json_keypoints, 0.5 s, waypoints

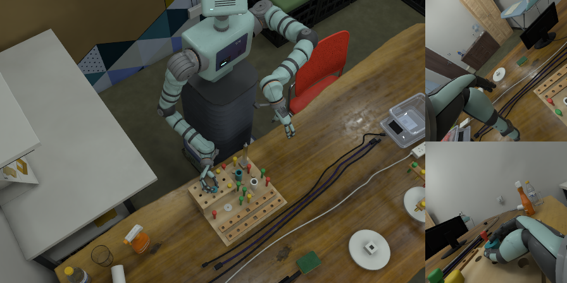R 424 -404 96, 97 -4 -22, -1 -99 15, 19, tips 13 24 104, 18 50 104, 3 60 106. L 508 -101 399, 0 0 -100, -100 0 0, 81, tips 13 10 103, 18 -89 104, 3 -89 105. Base. Camera 1013 -851 1809, -40 30 -87, 65 76 -3
{"right": {"points": [307.2, -399.6, 122.2, 424.3, -385.3, 92.9, 424.0, -423.6, 98.8], "thumb": [13.2, 23.9, 104.3], "index": [18.1, 50.1, 104.1], "middle": [3.3, 60.4, 105.6]}, "left": {"points": [508.0, -101.0, 518.7, 458.0, -100.9, 398.6, 558.6, -100.9, 398.9], "thumb": [12.7, 10.3, 103.3], "index": [17.8, -89.0, 104.3], "middle": [3.4, -89.5, 105.3]}, "base": [0.0, 0.0, 0.000]}

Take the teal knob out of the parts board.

{"right": {"points": [307.5, -399.9, 121.3, 424.6, -381.7, 91.2, 424.3, -427.7, 98.3], "thumb": [12.4, 19.2, 104.4], "index": [18.1, 55.1, 104.1], "middle": [3.1, 63.3, 105.5]}, "left": {"points": [508.0, -101.2, 518.8, 458.0, -101.0, 398.6, 558.6, -101.1, 398.9]}}
